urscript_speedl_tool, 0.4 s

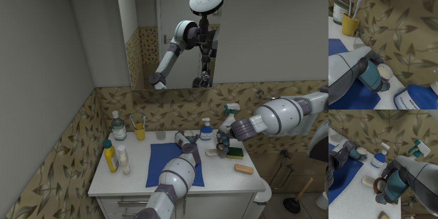R 301 719 692, -1 100 4, 2 -4 100, 65, tips 21 9 153, 30 95 155, 6 94 155. L 134 802 861, 48 46 74, 84 0 -54, 56, tips 21 -19 153, 30 -94 155, 6 -96 155. Camera 831, -2 56 83, 100 3 0

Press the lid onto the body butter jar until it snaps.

speedl(in_tool([0.119, 0.102, -0.057, -0.16, 0.03, -0.07]), a=5) # right
rq_move(147) # right
set_thumb([0.000, 0.000, 0.000]) # right
set_index([0.000, 0.000, 0.000]) # right
set_middle([0.000, 0.000, 0.000]) # right
speedl(in_tool([0.002, 0.001, 0.002, 0.00, 0.00, 0.00]), a=5) # left
rq_move(168) # left
set_thumb([0.000, 0.000, 0.000]) # left
set_index([0.000, 0.000, 0.000]) # left
set_middle([0.000, 0.000, 0.000]) # left
